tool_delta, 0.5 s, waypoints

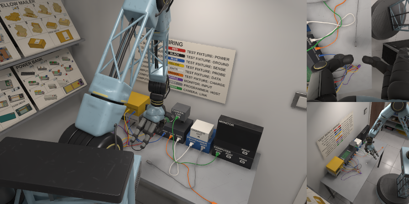R 17 763 943, -6 100 -7, -64 -9 -76, 22, tips 0 -24 158, 30 119 162, 0 22 160, -30 125 157. Base. Camera 975, 1 52 86, 100 -2 0

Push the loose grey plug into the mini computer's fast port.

R495491647499501497499t500500499i500505495m500501500r500500500
